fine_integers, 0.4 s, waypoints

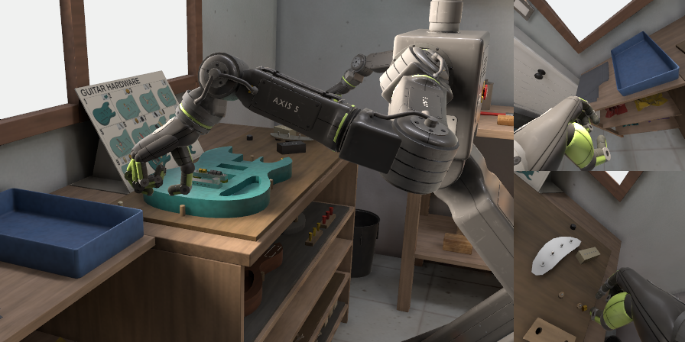R 454 -665 76, 0 0 -100, 100 0 0, 7, tips 15 31 124, 15 63 126, 6 43 74, -10 40 66, -21 39 60. L 362 577 186, 0 0 -100, -92 -39 0, 11, tips 17 -28 106, 17 -65 108, 7 -44 74, -10 -40 66, -21 -39 59. Base. Camera -121 1306 496, 38 -88 -29, -92 -40 1
45429,-66519,7601,22204,22214,-22,665,1505,3123,12408,1538,6251,12558,642,4324,7444,-978,4012,6598,-2122,3886,5968,36243,57660,18618,-26174,17358,46,1148,1735,-2804,10623,1733,-6546,10829,655,-4358,7413,-972,-3987,6610,-2112,-3937,5919,0,0,0

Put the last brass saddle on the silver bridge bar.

45337,-66505,3971,17418,26195,-10,675,1493,3128,12411,1527,6268,12478,632,4339,7380,-989,3996,6512,-2097,3897,5916,36301,57652,18603,-26188,17367,34,1143,1724,-2800,10624,1723,-6523,10827,652,-4357,7365,-974,-3987,6611,-2173,-3947,5882,7,-2,-3
